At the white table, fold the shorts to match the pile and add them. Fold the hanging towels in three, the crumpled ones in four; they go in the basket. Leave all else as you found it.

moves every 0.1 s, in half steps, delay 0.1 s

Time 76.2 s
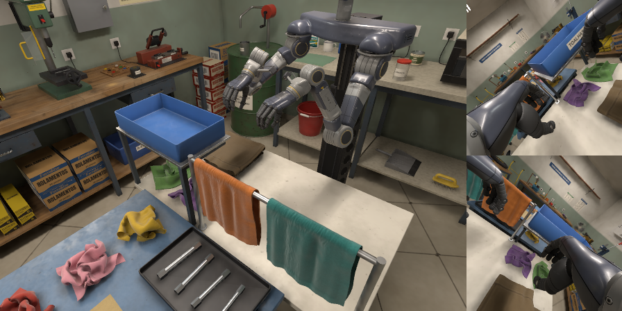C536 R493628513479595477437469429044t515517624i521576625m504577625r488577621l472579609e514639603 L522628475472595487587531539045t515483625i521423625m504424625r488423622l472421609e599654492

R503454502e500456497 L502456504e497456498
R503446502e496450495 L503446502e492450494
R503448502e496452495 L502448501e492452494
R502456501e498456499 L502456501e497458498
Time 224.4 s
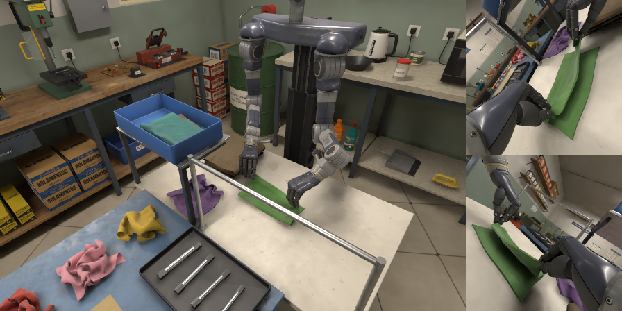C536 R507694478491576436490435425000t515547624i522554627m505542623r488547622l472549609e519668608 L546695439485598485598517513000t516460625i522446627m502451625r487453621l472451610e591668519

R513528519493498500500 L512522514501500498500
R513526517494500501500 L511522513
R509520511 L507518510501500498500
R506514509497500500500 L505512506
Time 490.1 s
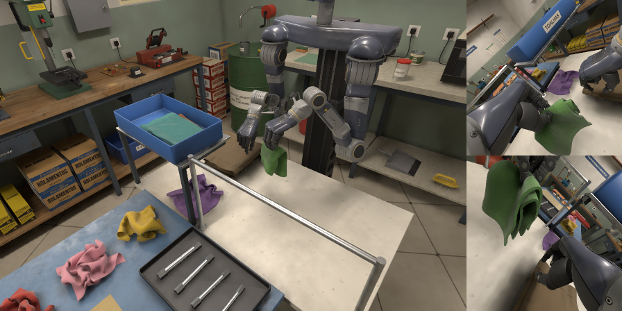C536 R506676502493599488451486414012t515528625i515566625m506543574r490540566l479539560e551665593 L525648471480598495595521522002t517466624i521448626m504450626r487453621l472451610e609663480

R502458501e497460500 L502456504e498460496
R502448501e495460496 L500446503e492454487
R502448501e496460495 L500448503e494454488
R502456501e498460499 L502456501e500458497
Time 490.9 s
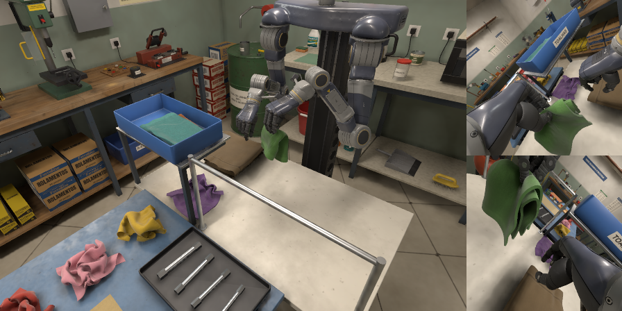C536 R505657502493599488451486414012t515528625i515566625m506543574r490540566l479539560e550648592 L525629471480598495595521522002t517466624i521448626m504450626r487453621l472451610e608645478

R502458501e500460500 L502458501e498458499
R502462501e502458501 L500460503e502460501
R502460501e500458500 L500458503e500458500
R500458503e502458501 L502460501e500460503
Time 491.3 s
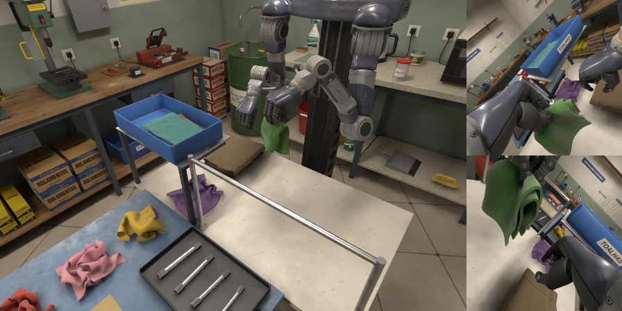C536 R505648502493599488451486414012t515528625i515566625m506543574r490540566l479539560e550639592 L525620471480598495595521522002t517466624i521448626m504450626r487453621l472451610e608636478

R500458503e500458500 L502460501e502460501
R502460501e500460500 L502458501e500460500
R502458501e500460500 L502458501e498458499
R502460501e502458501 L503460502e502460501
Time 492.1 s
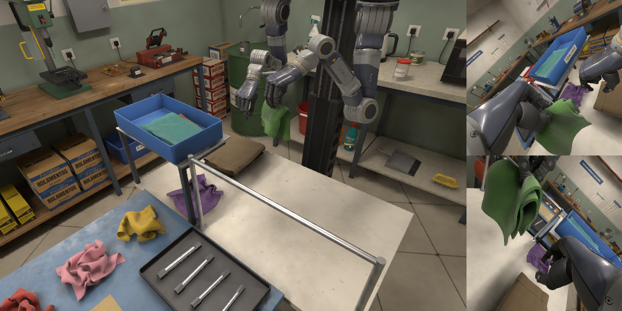C536 R505632502493599488451486414012t515528625i515566625m506543574r490540566l479539560e551621593 L525605471480598495595521522002t517466624i521448626m504450626r487453621l472451610e609619480

hold
hold
hold
hold
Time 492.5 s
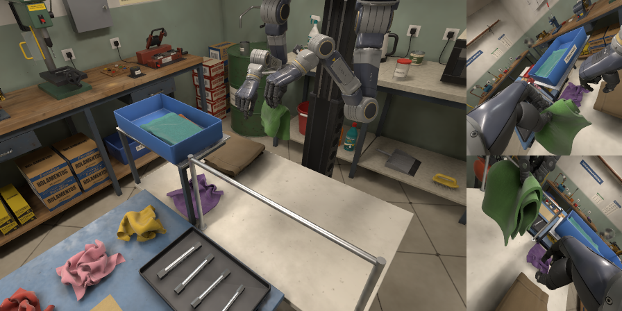C536 R505632502493599488451486414012t515528625i515566625m506543574r490540566l479539560e551621593 L525605471480598495595521522002t517466624i521448626m504450626r487453621l472451610e609619480

hold
hold
B500492500
L502498501 B501478500
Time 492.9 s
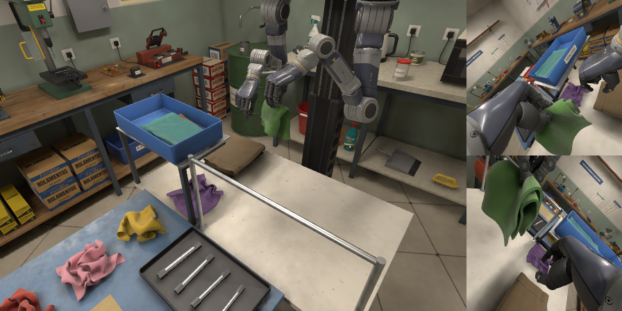C536 R506632502493599488451486414012t515528625i515566625m506543574r490540566l479539560e551621593 L525604471480598495595521522002t517466624i521448626m504450626r487453621l472451610e609619480

B503464500
R488500513 B503455500
B503453500
B503458499
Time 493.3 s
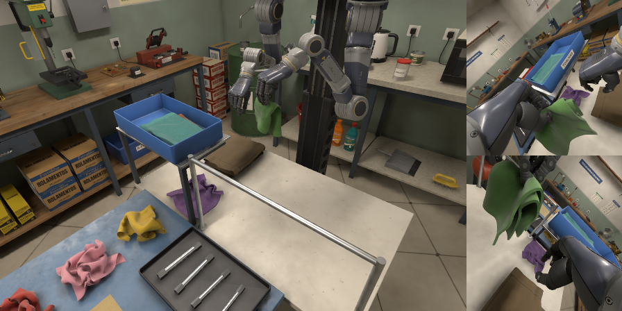C536 R496632511493599488451486414012t515528625i515566625m506543574r490540566l479539560e541621602 L516604480479598496595521522002t517466624i521448626m504450626r487453621l472451610e599619489

B502470499
B500486500
hold
hold
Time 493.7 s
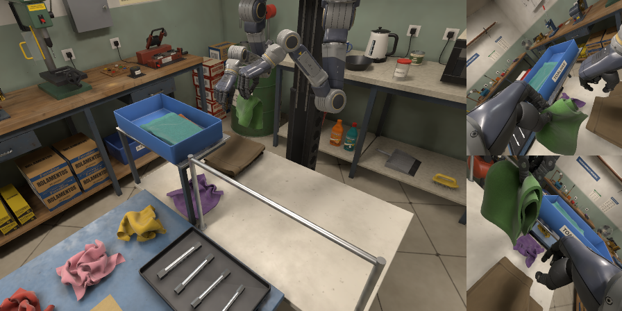C536 R483632522494599487451486414012t515528625i515566625m506543574r490540566l479539560e530621611 L503604491480598495595520522002t517466624i521448626m504450626r487453621l472451610e589619499

hold
hold
hold
hold
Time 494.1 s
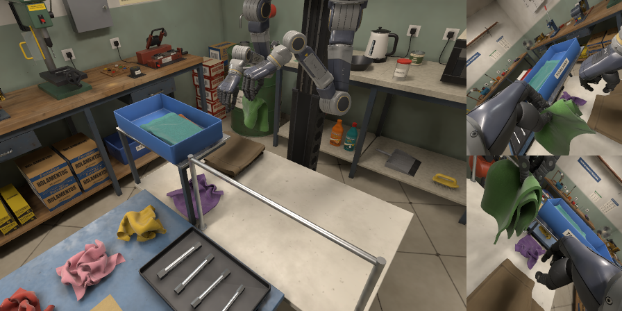C536 R486632519493599488451486414012t515528625i515566625m506543574r490540566l479539560e531621611 L506604488479598496595521522002t517466624i521448626m504450626r487453621l472451610e590619498

hold
hold
hold
hold
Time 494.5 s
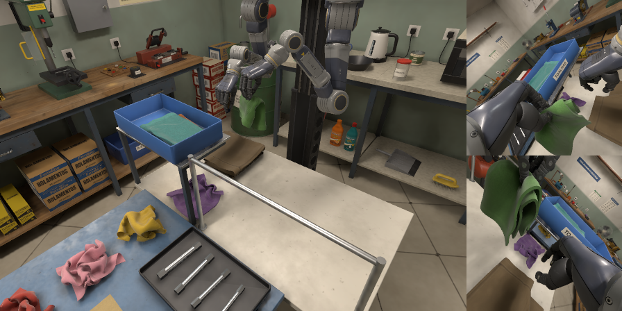C536 R485632521493599488451486414012t515528625i515566625m506543574r490540566l479539560e531621611 L505604490480598495595521522002t517466624i521448626m504450626r487453621l472451610e589619498

hold
hold
hold
hold
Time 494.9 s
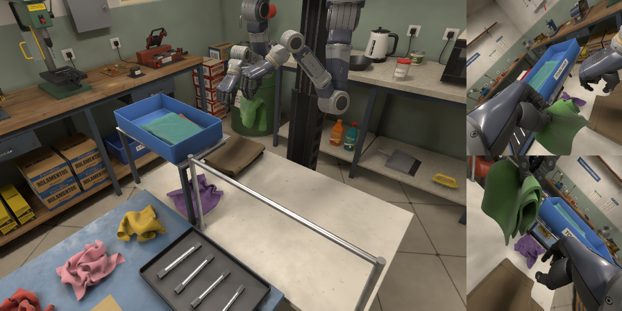C536 R485632520493599488451486414012t515528625i515566625m506543574r490540566l479539560e531621611 L505604489479598495595521522002t517466624i521448626m504450626r487453621l472451610e589619498

hold
hold
R496484505500498500500 L499482502499498502500
R489468509500496500500 L495464504499496502500
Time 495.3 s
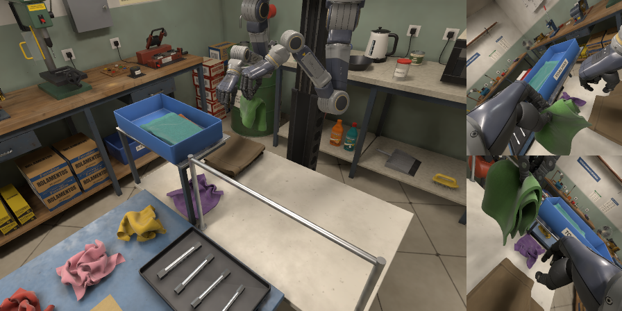C536 R485632520493599488451486414012t515528625i515566625m506543574r490540566l479539560e531621611 L505604489480598495595521522002t517466624i521448626m504450626r487453621l472451610e589619498

R479454512500494500500 L489448502500494503500
R475444514500494500500 L484438498499492504500
R472436514500492500500 L477434494499490504500
R468434514500490500500 L473434493499490504500
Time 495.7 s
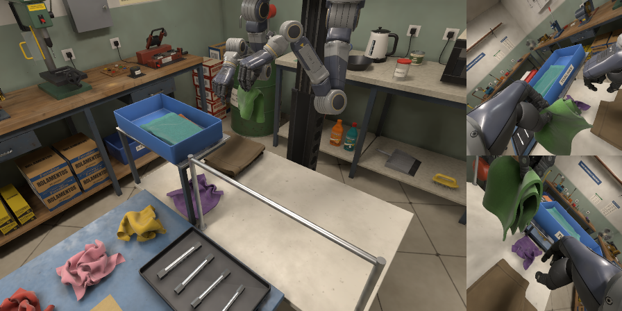C536 R481623522494599488454486412012t515528625i515566625m506543574r490540566l479539560e526623605 L502594489477597494594523526002t517466624i521448626m504450626r487453621l472451610e581614487

R465436514500488500500 L469440492499490504500
R465442514500488500500 L468448489498488506500
R463444513500488500500 L463456486498488506500
R461448513500488500500 L457464484496488505500
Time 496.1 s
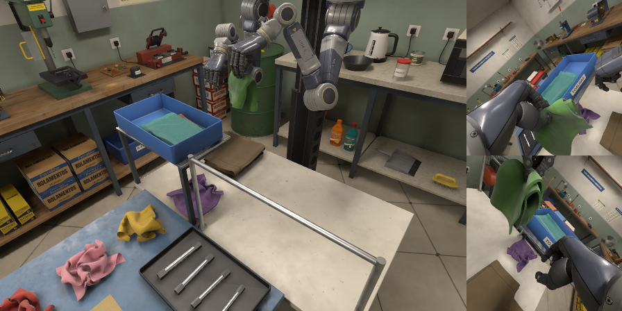C536 R474609525494599487462486409012t515528625i515566625m506543574r490540566l479539560e513623593 L495581486475596491590527533002t517466624i521448626m504450626r487453621l472451610e568603477

R457450511500488500500 L448470477496488505500
R457452508500486500500 L442472471498490503500
R455454507500486500500 L437474467499490504500e471464486
R454458506500486500500 L435478463498488506500
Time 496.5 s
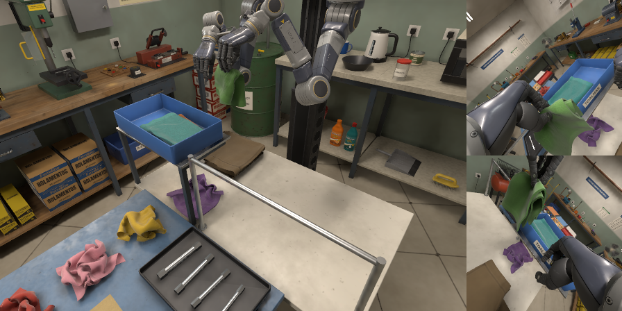C536 R464598527496599486471486405012t515528625i515566625m506543574r490540566l479539560e497618583 L484574481473595487587530540002t517465624i521448626m504450626r487453621l472451610e560596474

R455464504502484501500 L435486460496488505500
R453468503502484501500e440468491 L438490460496490505500
R452472502500486500500e439468505 L441496459495490506500
R453476500500486500500e443470513 L442500461497490508500
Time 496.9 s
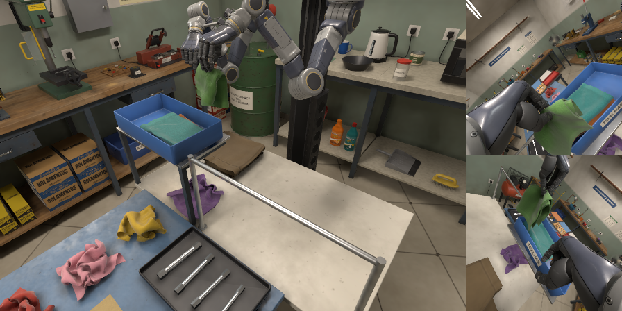C536 R453590528497599487482486403012t515528625i515566625m506543574r490540566l479539560e483611579 L469571472471594484582533547001t516465624i521448626m504450627r487453621l472451610e554589473

R452480498500484500500e449468515 L442504461497490508500
R452482495500484500500e453466518 L444506457495490506500
R453486493500486500500e458468521 L446508456495492506500
R457490494499488502500e462470522 L447510454495492506500
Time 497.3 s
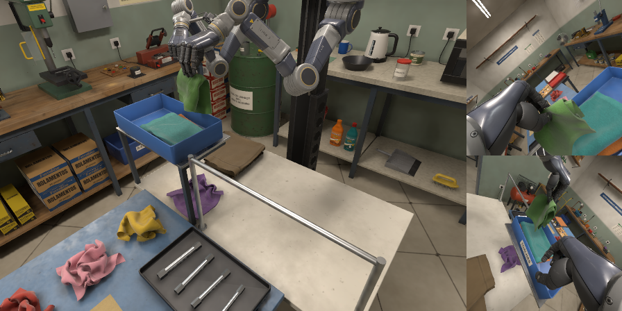C536 R442585528499599487494487401012t515528625i515566625m506543574r490540566l479539560e471604582 L455571463469593479577537552001t516465624i521448626m504450627r487453621l472451610e549585474

R463494493499488502500e468474521 L451514452495492506500
R469496492500490500500e472476519 L454518454496494505500
R474498491498492499500e478478514 L457522457496496505500
R479498492497494500500e483482510 L463524459496496505500
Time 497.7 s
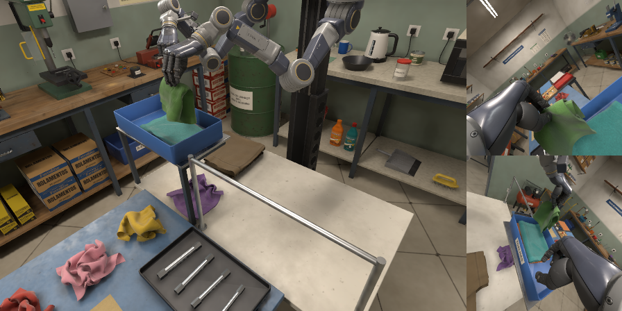C536 R433584526500599487503487401012t515528625i515566625m506543574r490540566l479539560e464598587 L443575453467591475573541555001t516465624i521448626m504450627r487453621l472451610e545582474

R486498495499496502500 L475522467
R494498495 L482516477
R500498497500498500500 L494508488
L502502497
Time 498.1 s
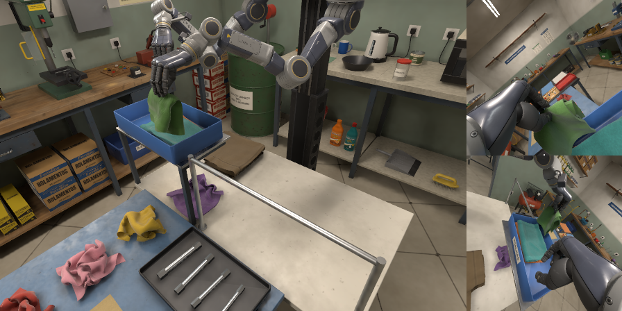C536 R429584524501599486506486401012t515528625i515566625m506543574r490540566l479539560e461595588 L435579445466590473571543555001t516465624i521448626m504450627r487453621l472451610e543580475

L506500499499498502500
hold
Lm502514492
hold
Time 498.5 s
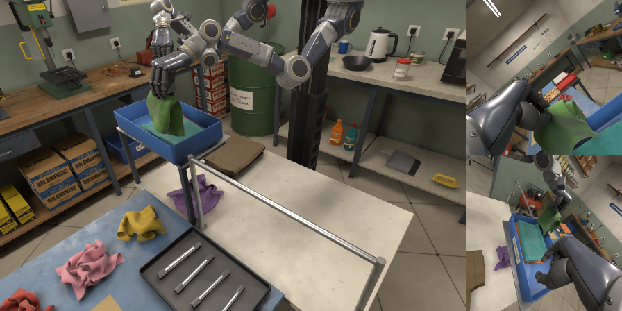C536 R429584524501599486507486401012t515528625i515566625m506543574r490540566l479539560e461595588 L435580445466590473571544556001t516465624i521448626m504450627r487453621l472451610e543580475

hold
R506498499 L504498501
hold
R506498499
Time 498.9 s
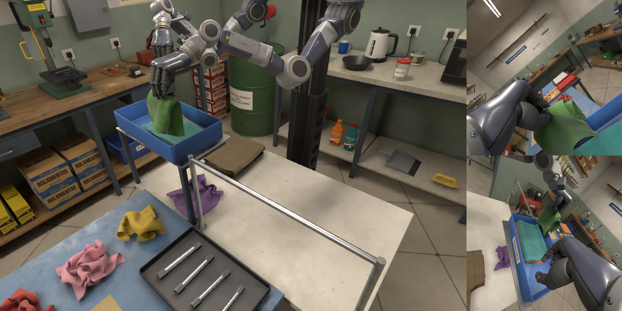C536 R429584524501599486507486401012t515528625i515566625m506543574r490540566l479539560e461595588 L435580445466590473571544556001t516465624i521448626m501450626r487453621l472451610e543580475

R506498499
hold
hold
hold
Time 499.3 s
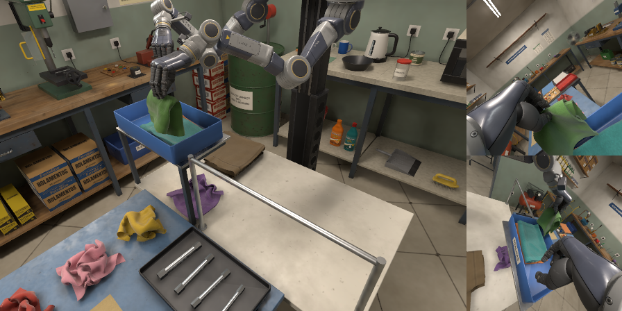C536 R429584524501599486507486401012t515528625i515566625m506543574r490540566l479539560e461595588 L435580445466590473571544555001t516465624i521448626m501450626r487453621l472451610e543580475

hold
hold
hold
L504498498496500505500
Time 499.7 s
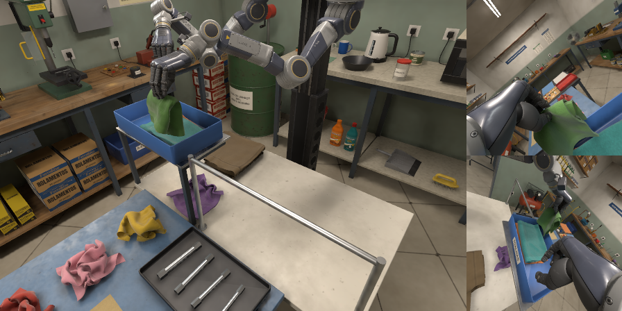C536 R429584524501599486507486401012t515528625i515566625m506543574r490540566l479539560e461595588 L435580445466590473571544555001t516465624i521448626m501450626r487453621l472451610e543580475

L504498495493500510500
L505500496489500515500
L507500497487500518500
L507502497487500518500
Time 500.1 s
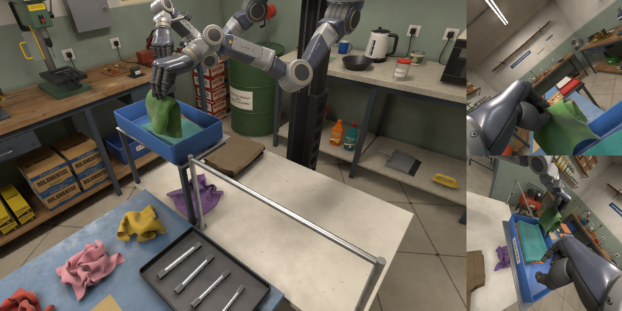C536 R429584524501599486507486401012t515528625i515566625m506543574r490540566l479539560e461595588 L435580444459585467567553552001t516465624i521448626m501450626r487453621l472451610e545583475

L507504500488500516500
L508510503489500515500
L510516507489500512500
L513520509494500508500
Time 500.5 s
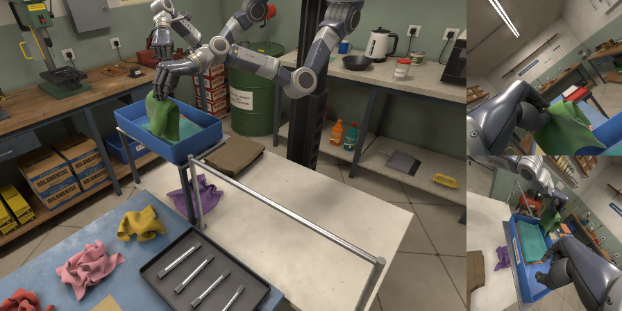C536 R429584524501599486507486401012t515528625i515566625m506543574r490540566l479539560e461595588 L435581443449577461560564547001t516465624i521448626m501450626r487453621l472451610e550590477

L513520512
L513518512499498502500
L515516513
L517514515500496500500
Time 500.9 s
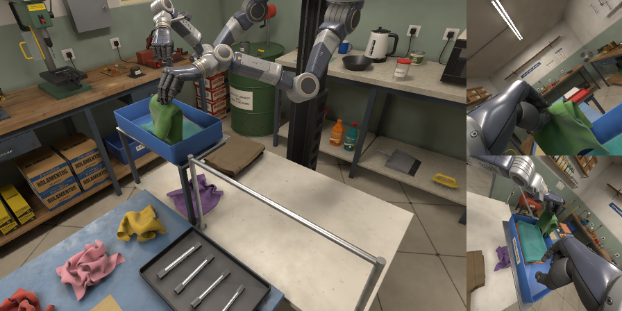C536 R429584524501599486507486401012t515528625i515566625m506543574r490540566l479539560e461595588 L437586446447574459558567546001t516465624i521448626m501450626r487453621l472451610e553595479

L515512513
L514512515500498500500e508508503
L515510513500498500500e509506501
L513508509
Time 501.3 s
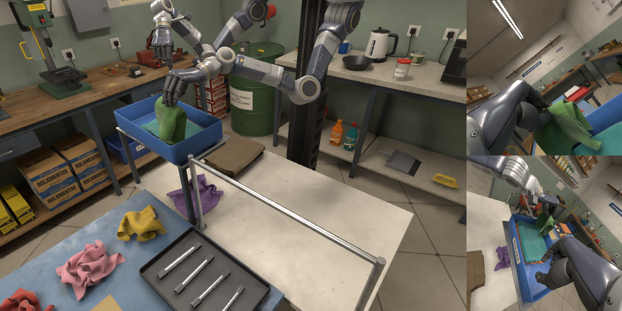C536 R429584524501599486507486401012t515528625i515566625m506543574r490540566l479539560e461595588 L440589449448574458557567547001t516465624i521448626m501450626r487453621l472451610e555598481

L510506507500498500500
L506502505
hold
L504498501
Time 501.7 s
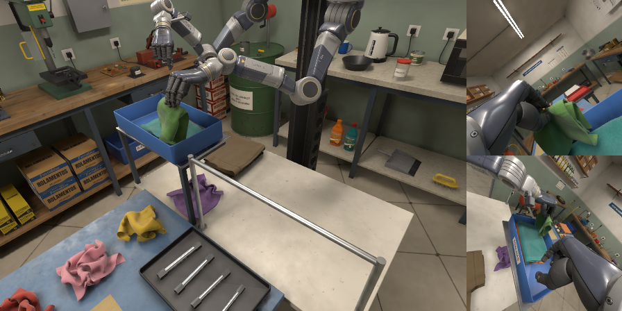C536 R429584524501599486507486401012t515528625i515566625m506543574r490540566l479539560e461595588 L441590450449575457557567548001t516465624i521448626m501450626r487453621l472451610e556600481

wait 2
L506502502
L506506505499498502500
L510510507499496502500
L512512511500496500500
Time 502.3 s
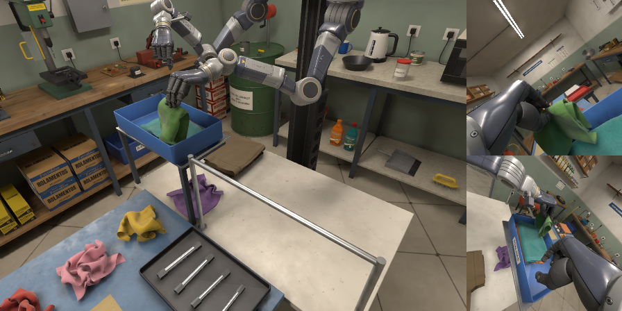C536 R429584524501599486507486401012t515528625i515566625m506543574r490540566l479539560e461595588 L442591451449574457557567548001t516465624i521448626m501450626r487453621l472451610e557600482

L512514511
L512516511500496500500
L513518512
L513516512500496500500
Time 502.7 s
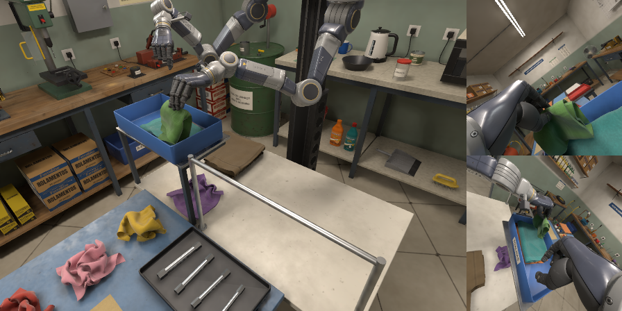C536 R429584524501599486507486401012t515528625i515566625m506543574r490540566l479539560e461595588 L444595453450574455555567550001t516465624i521448626m501450626r487453621l472451610e558603484

L512516511501496498500
L512516511502496497500
L512516511504496498500
L512516511504498498500
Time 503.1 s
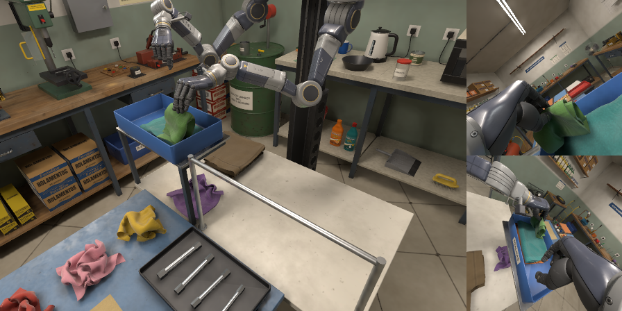C536 R429584524501599486507486401012t515528625i515566625m506543574r490540566l479539560e461595588 L446598455453576455555566552001t516465624i521448626m501450626r487453621l472451610e559605486

L513516509502498497500
L515516511504498495500
L512516511505498496500
L510514510505498496500
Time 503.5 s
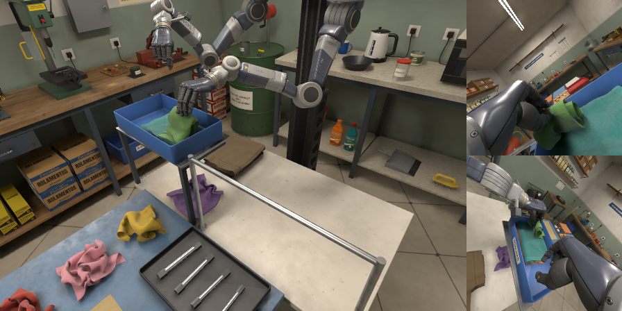C536 R429584524501599486507486401012t515528625i515566625m506543574r490540566l479539560e461595588 L448602457455578456556563554001t516465624i521448626m501450626r487453621l472451610e560607488

L510510507505498496500
L508506506504498495500
hold
L504500501500500500500
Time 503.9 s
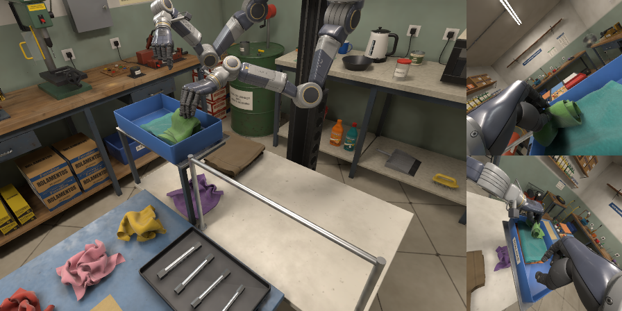C536 R429584524501599486507486401012t515528625i515566625m506543574r490540566l479539560e461595588 L449605459458581458557559557001t516465624i521448626m501450626r487453621l472451610e560607489

hold
hold
hold
hold
L505500504
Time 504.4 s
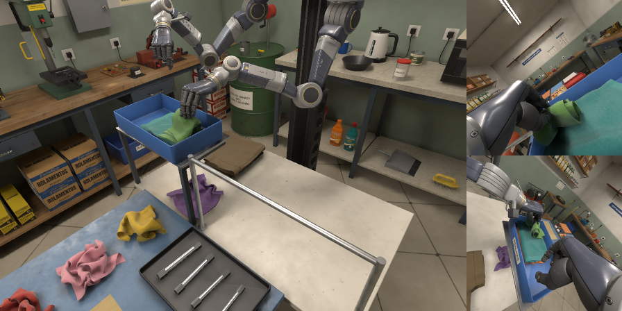C536 R429584524501599486507486401012t515528625i515566625m506543574r490540566l479539560e461595588 L450606459459581458557559557001t516465624i521448626m501450626r487453621l472451610e561607489

L506504505503498500500
L510508507505498496500
L511512508505498496500
L512512511506496495500
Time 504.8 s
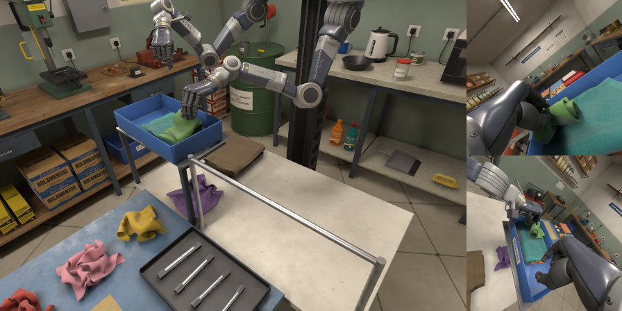C536 R429584524501599486507486401012t515528625i515566625m506543574r490540566l479539560e461595588 L451607460460583460558556559001t516465624i521448626m501450626r487453621l472451610e561608489

L513514512506496495500
L513514512506498495500
L515514511507498493500
L512514511509498491500
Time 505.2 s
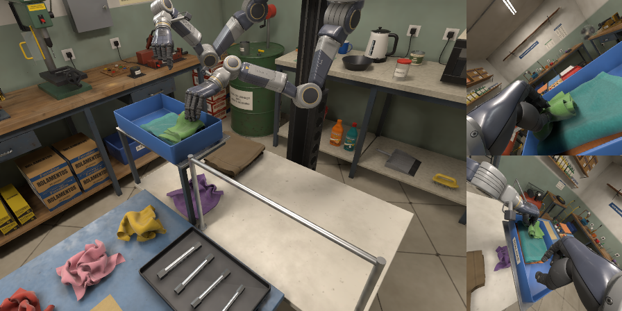C536 R429584524501599486507486401012t515528625i515566625m506543574r490540566l479539560e461595588 L453611463465586463559551563001t516465624i521448626m501450626r487453621l472451610e561608491

L512514511509498491500
L512512511509498491500t505460479
L513510509509498491500
L511508508507498493500
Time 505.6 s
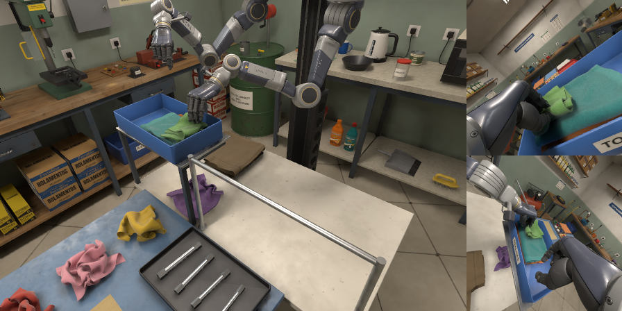C536 R429584524501599486507486401012t515528625i515566625m506543574r490540566l479539560e461595588 L455614466471590468561543567001t516465624i521448626m501450626r487453621l472451610e560608491

L508506506506498495500
hold
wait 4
L506498499
hold
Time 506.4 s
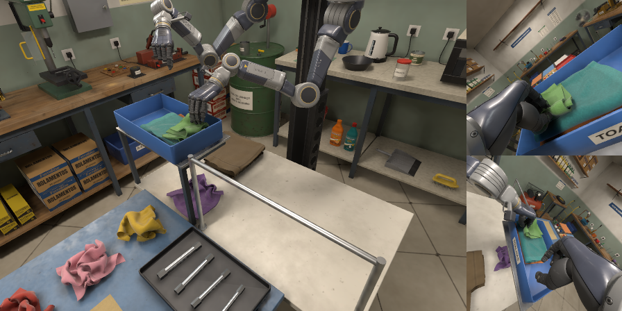C536 R429584524501599486507486401012t515528625i515566625m506543574r490540566l479539560e461595588 L456615467474592471562539569001t516465624i521448626m501450626r487453621l472451610e559608491

hold
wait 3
L503498500503498500500
L501498498504496498500
L500500497504494498500
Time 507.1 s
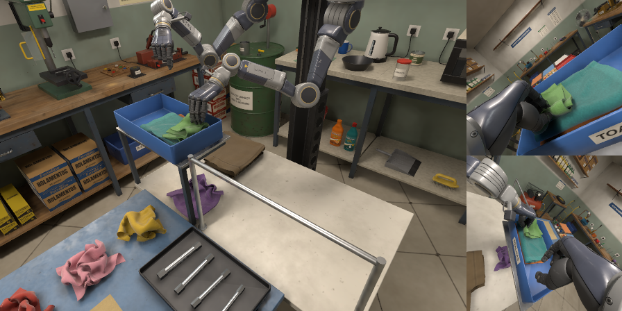C536 R429584524501599486507486401012t515528625i515566625m506543574r490540566l479539560e461595588 L456615466474592472561538569001t516465624i521448626m501450626r487453621l472451610e559608491

L500500497505494496500
L499498494506492495500
L497500493506490495500
L497498493506490495500
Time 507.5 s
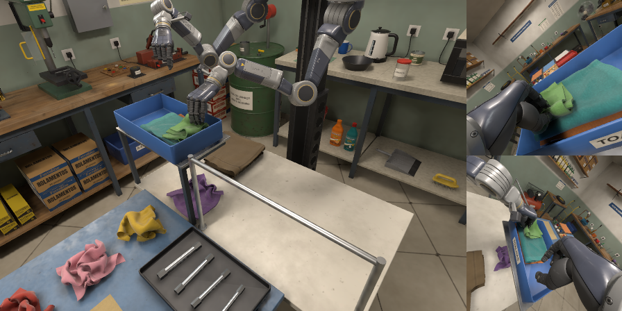C536 R429584524501599486507486401012t515528625i515566625m506543574r490540566l479539560e461595588 L455616466479594474559534573001t515465624i521448626m501450626r487453621l472451610e556606491

L499500494508492496500e480480490
L499500494508492496500
L499500494506492495500
L500498497505494496500
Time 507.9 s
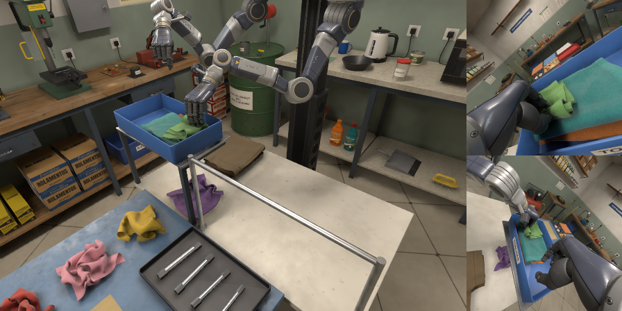C536 R429584524501599486507486401012t515528625i515566625m506543574r490540566l479539560e461595588 L454616464484596478555528579001t515465624i521448626m501450626r487453621l472451610e552602490

L500498497504496498500
hold
hold
hold
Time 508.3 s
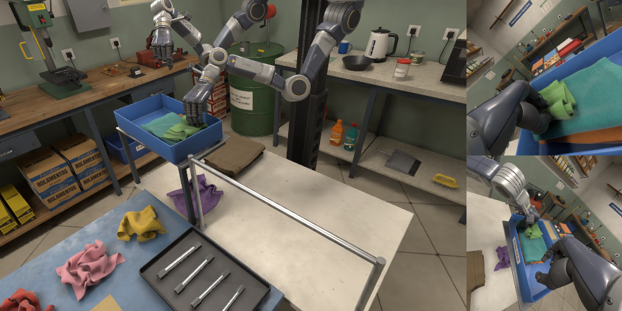C536 R429584524501599486507486401012t515528625i515566625m506543574r490540566l479539560e461595588 L454616464486597480553524581001t515465624i521448626m501450626r487453621l472451610e549600490

hold
L504496501496502502500
L506490502492506504500
L506482505489508509500
L506478505485510511500
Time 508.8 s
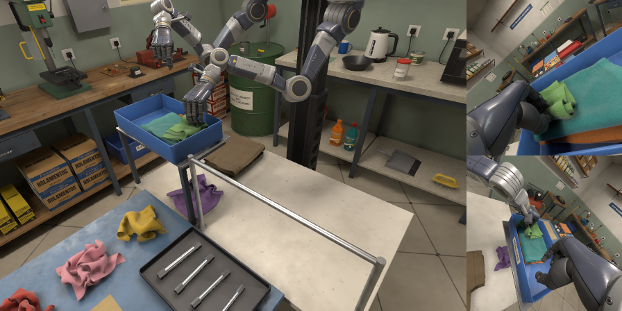C536 R429584524501599486507486401012t515528625i515566625m506543574r490540566l479539560e461595588 L454615464485596477554527579001t515465624i521448626m501450626r487453621l472451610e551601490

L506476505483512513500
L504472501482512514500
L497470493482512514500
L491468486485510514500m504514492
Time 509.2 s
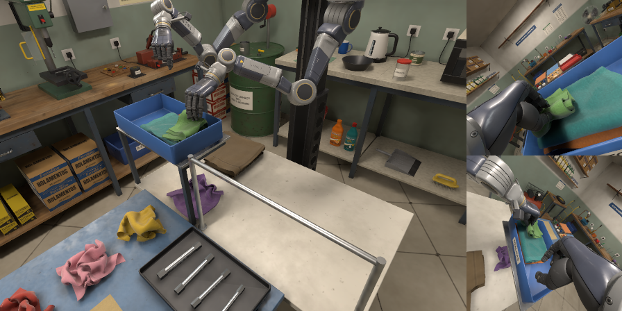C536 R429584524501599486507486401012t515528625i515566625m506543574r490540566l479539560e461595588 L454610465473591468557542570001t516465624i521448626m501450626r487453621l472451610e556605490

L486470482486510512500
L485470479486508512500
L485468479488508513500
L487468481489508512500
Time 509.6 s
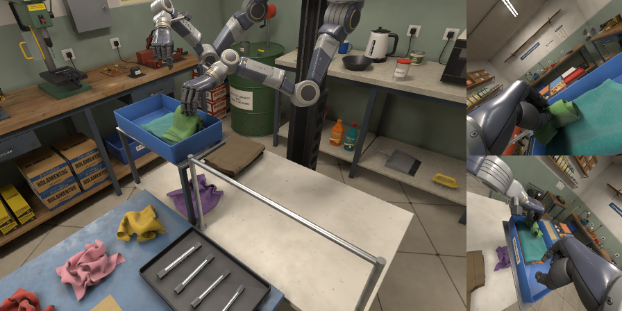C536 R429584524501599486507486401012t515528625i515566625m506543574r490540566l479539560e461595588 L450603460463584460558555561001t516464624i521447626m503450627r487453621l472451610e558605488

L488468482490506510500
L489468485491506509500
L489468485494506508500
L491472486495504506500
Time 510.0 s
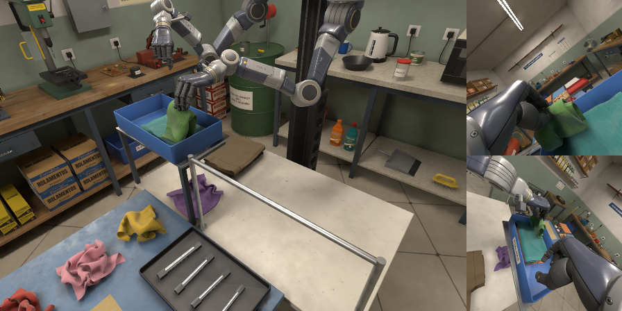C536 R429584524501599486507486401012t515528625i515566625m506543574r490540566l479539560e461595588 L446596456454578457556563553001t516464624i521447626m503450627r487453621l472451610e558604486

L494478488496502505500
L496482492496502505500
hold
L503496500
